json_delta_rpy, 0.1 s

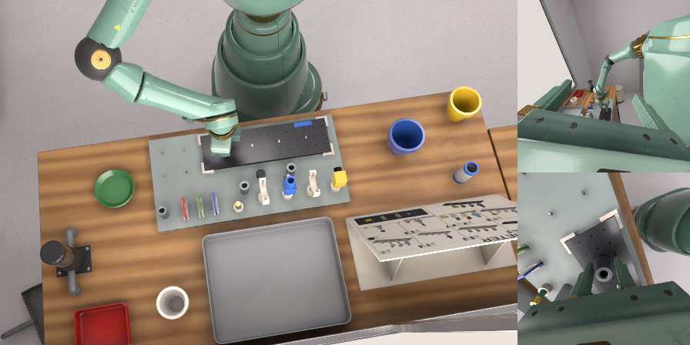R 344 -346 60, -1 0 -100, -80 60 0, 37. L 381 103 523, -26 -96 -7, -87 26 -42, 110. Base. Camera 794 -536 1367, -25 17 -96, 54 84 1

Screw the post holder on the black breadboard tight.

{"right": {"position": {"x": 0.3, "y": -0.3, "z": -0.6}, "rotation": {"roll": 0.0, "pitch": 0.1, "yaw": 12.9}}}
